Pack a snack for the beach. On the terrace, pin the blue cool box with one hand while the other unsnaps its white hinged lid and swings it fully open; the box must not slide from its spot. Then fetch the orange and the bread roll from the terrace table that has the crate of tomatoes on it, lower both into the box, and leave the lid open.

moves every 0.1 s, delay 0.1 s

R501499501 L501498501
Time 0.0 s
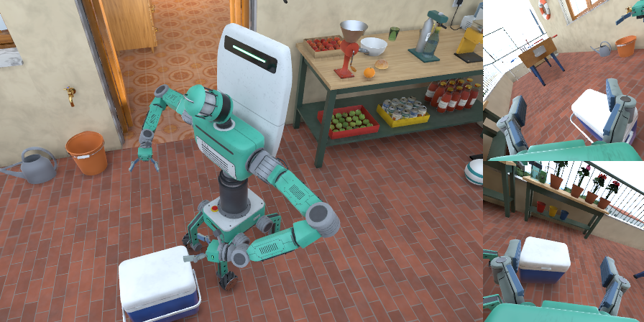C543 R372812569509525404402485487116e382781703 L448799446404513526528524593116e573749442

B501498504
B504491515
L500499500 B508482529
R498499502 B513473543
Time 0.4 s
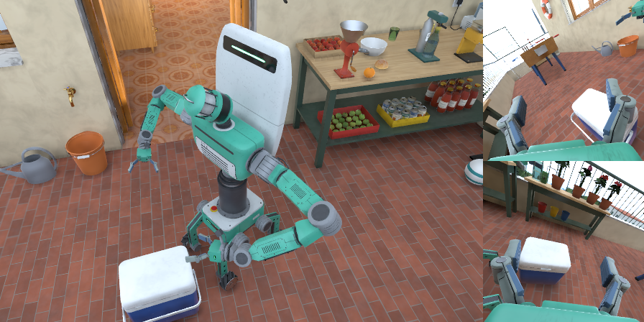C543 R370811565514525404403485482116e373781700 L451799445403512522524524594116e575749448

R497500503 B516467555
B519462564
B521459570
B523457574
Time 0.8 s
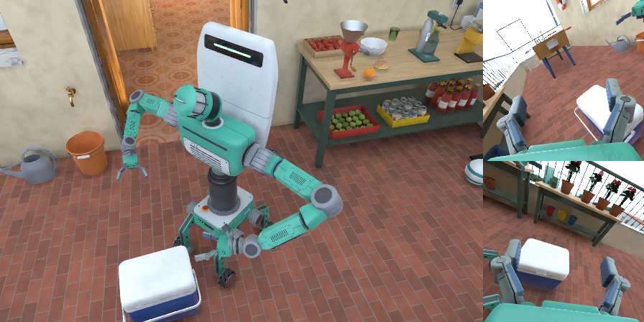C543 R358812553529525407407485467116e348782689 L457798448401513506509524597116e579749465

B522458574
B521460569
B519464562
B515470552
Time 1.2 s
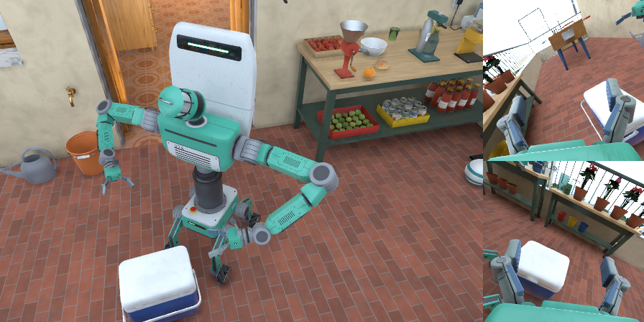C543 R348812533548525416416485448116e307781662 L466798451402513485489524596116e583749494

B511477540
B507485526
hold
hold
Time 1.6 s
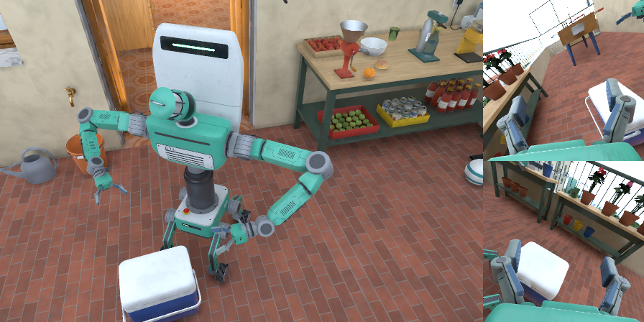C543 R344812522556525421422485440116e287781643 L470798453404513475479524595116e582749511

hold
R501500500 L501501501 B500499500
R499508501e501512501 L499507501e499508499
R499516501e501520501 L499515501e499518500
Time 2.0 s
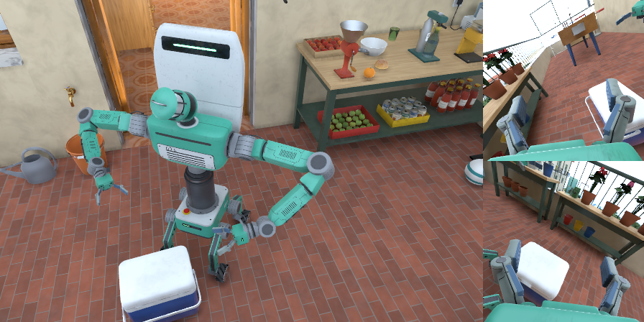C543 R345812522556525421422485440116e287781643 L472799453404513475478524595116e582750511

R499522501e500524500 L500522501e500523500
R501522501e500523499 L501522501e500523499
R501520501e500520499 L501519501e500520499
R500512501e499515499 L500512500e500515500
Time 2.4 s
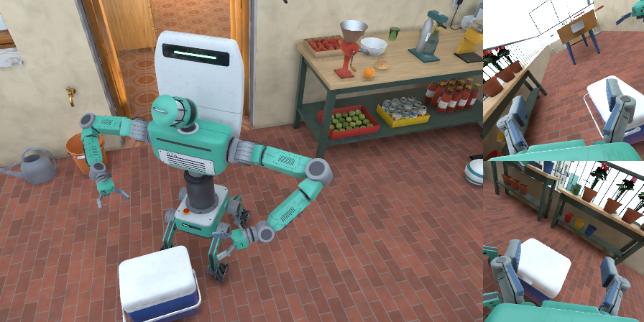C543 R344822522556525421422485440116e287790643 L471809453404513475479524595116e581758511

R500504501 L500504500
hold
hold
hold
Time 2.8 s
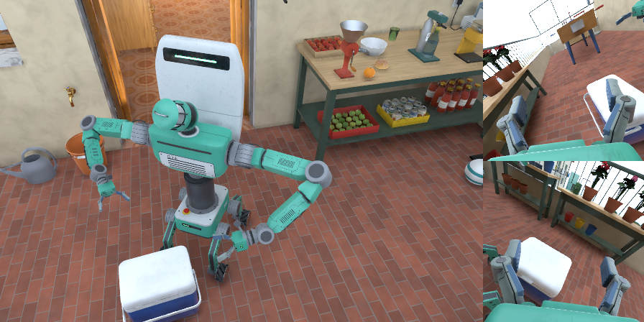C543 R344824522556525421422485440116e287794643 L471811453404513475479524595116e581762511

hold
R501506499502500501479 L497509506504499501460
R502514498504501503500 L493520511508498501460
R503521497506502504500 L490532516510497500460
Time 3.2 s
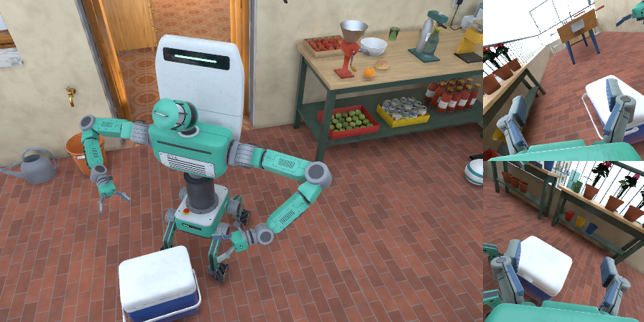C543 R345828522555528421422485440116e285791640 L469816455404513474477518596115e581765510

R505526497507502504500 L488539520511496500460
R507532497507502504500 L487544524511496499460
R508536498508503505500 L487545525510496497460
R508537500508504504500 L488544526508497496460
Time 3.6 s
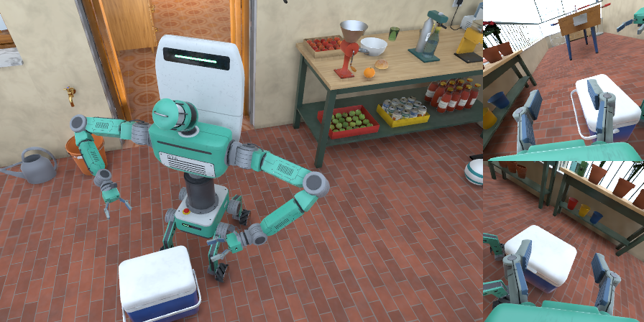C543 R347839520551538423421487441095e281783630 L464832463406518472472505596076e579772506

R508536500507504504500 L489545527508497496460e482515477
R511537501506504503500 L489544527507497496460
R511535501506504502500 L489544526506497495464
R511535503506504501500 L489544527505497494500
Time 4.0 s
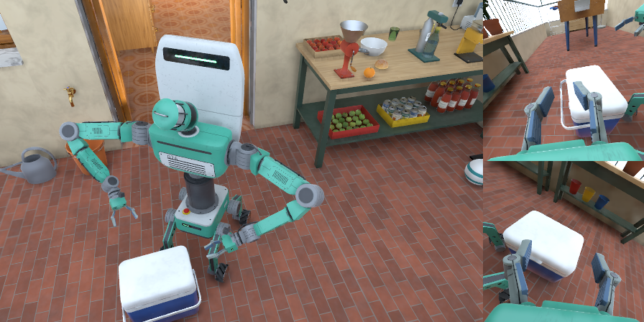C543 R352857520544549425418489445095e278777603 L458854475409528470467495594027e569781494

R511535503505504502500 L489544527504498494500
R512535503505505502500 L489544527504498494500
R513534504505505501500 L489544526504497494500
R513533504504504500500 L489544527504497493500
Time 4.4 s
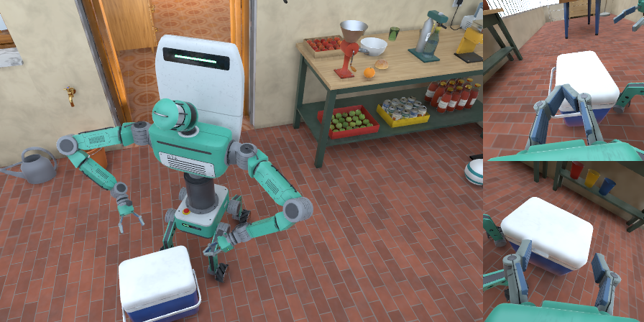C543 R356871521539554426415491449095e279782589 L454871485412536469464492593000e559789487

R513534504504504500500 L489544527503498493500
R513534503504505500500 L489544527502498493500
R513534503504505500500 L490544527502498493500
R514533503504505500500 L489544527502498493500e469538502
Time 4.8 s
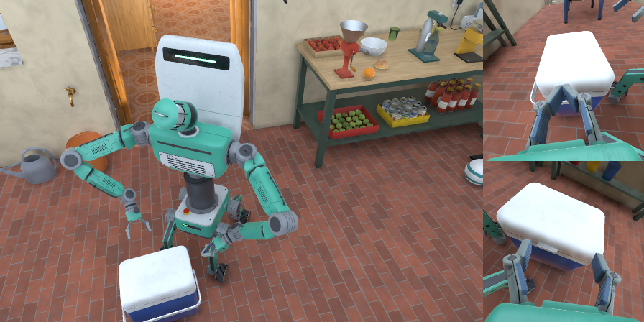C543 R362886523534559426411494454095e284793575 L449891496417546468460492591000e544803481

R514533503503506500500 L488544526501498493500
R514533502503506499500 L488544525501498494500
R514533501503506499500 L488544524500498494500
R513529500503505499500 L487543522499498494500
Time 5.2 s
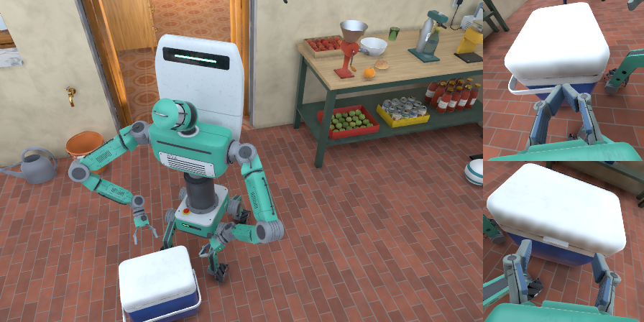C543 R368903523527562427407497463095e294810566 L442913508423554466456494590000e526825484

R511525498503505499500 L486540520499498494500
R508518496502504499500 L486531513498498496500
R505512495501503499500 L488521506497498498500
R502505497501502499500 L494510502
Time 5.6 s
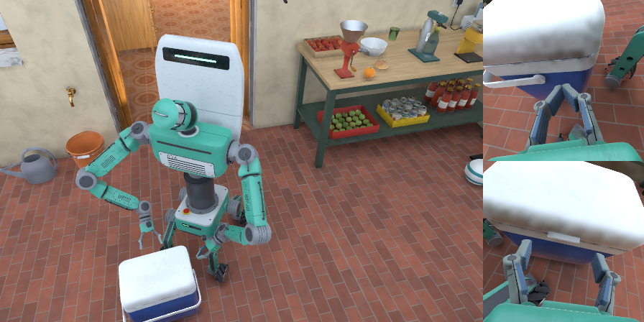C543 R372912522524564427405500468095e299818563 L436928514428557462453500588000e515837490

hold
hold
hold
hold
hold
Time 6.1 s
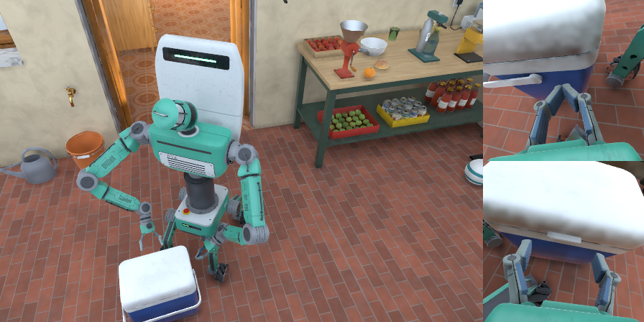C543 R372913522524564427405501469095e299818562 L436928514428558462453500588000e515837491

R501498500
L501498500
hold
R500498500
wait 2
R502502497 L495503497
R504506493499500501500 L490507494
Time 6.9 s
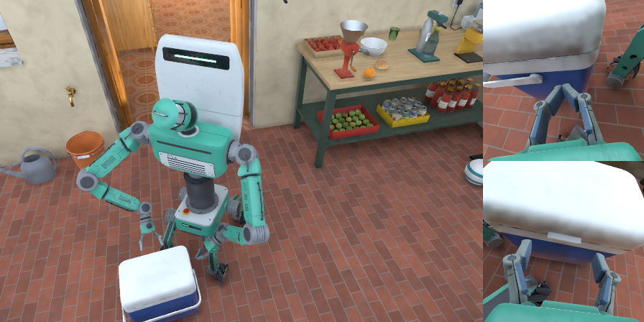C543 R372913522524564427405501469095e299818562 L436928514428558462453500588000e515837491

R505508490 L488509493500500501500
R505508490 L489508493
R504506492 L491506494
R503505493 L493505495
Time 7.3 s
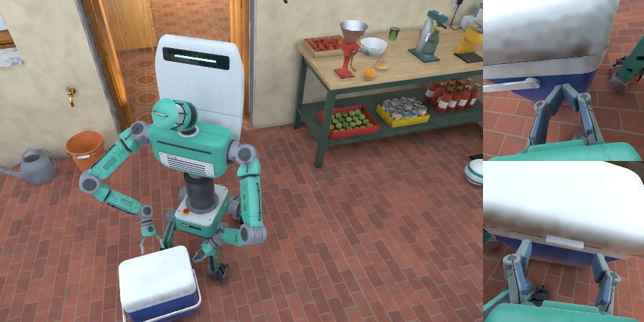C543 R374916518523564427405500469095e303821560 L432932511427557462453500588000e511839492

R503504494 L494504497
R502503495 L495503498
R501501497
hold
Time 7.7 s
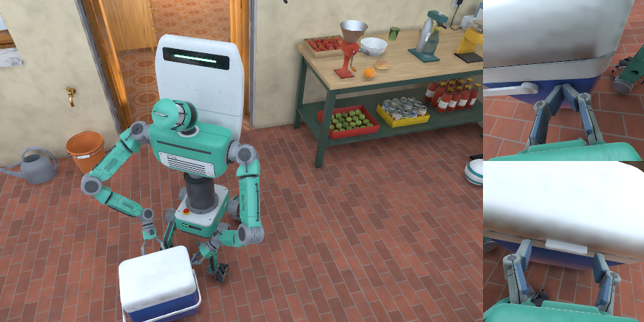C543 R375919515524564427405500469095e305822558 L429934509427557462453500588000e509840493

hold
R500499501500500500460
R500499501500500500460
R500498500500500500460
R500498500
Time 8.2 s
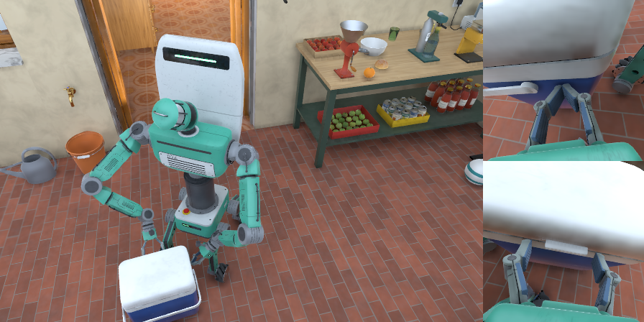C543 R375919515524564427405500469090e305822558 L429935509427557462453500588000e509840493

R500499500500500500460
R503499501500500500490
R503499501500500500490
R503499501500500500490
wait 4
R503491501 L498499499
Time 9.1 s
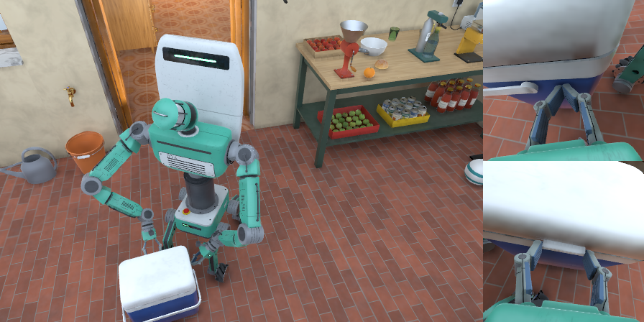C543 R375919515523564427405499470069e305822558 L429935509427557462453500588000e509840493

R504481500 L497500499
R504468498
R506458495
R507452491e491470490
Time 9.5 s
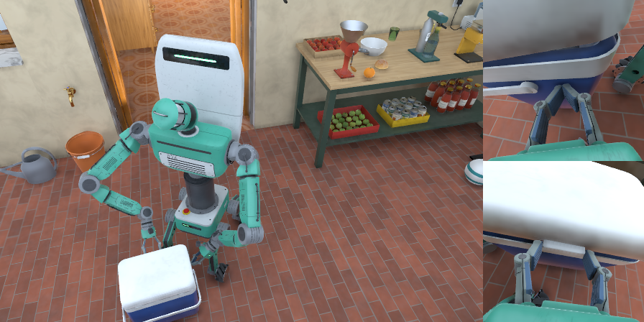C543 R375912514522565427405499470069e303818557 L429935509427557462453500588000e509840493

R508450487
R510450482501499500500
R511452479503499500500 L497499499
R512454475504499500500
